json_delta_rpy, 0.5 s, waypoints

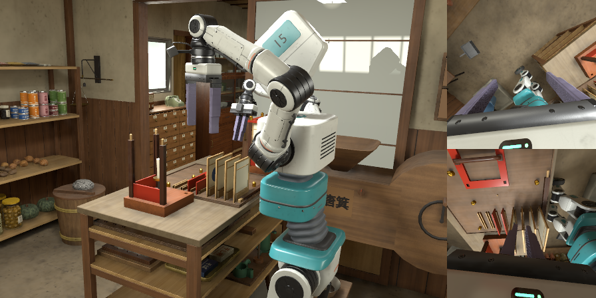R 445 -312 248, 0 37 -93, -98 17 7, 21. L 181 399 431, 0 0 -100, 87 -50 0, 128. Base. Camera -406 1292 604, 49 -84 -22, -86 -51 3

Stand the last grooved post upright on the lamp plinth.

{"right": {"position": {"x": 0.4, "y": 1.4, "z": 0.0}, "rotation": {"roll": -0.1, "pitch": 0.1, "yaw": 0.0}}, "left": {"position": {"x": -0.5, "y": 0.9, "z": 0.0}, "rotation": {"roll": 0.0, "pitch": -0.2, "yaw": 0.0}}, "base": {"forward": 0.0, "left": 0.0, "turn_left": -7.6}}
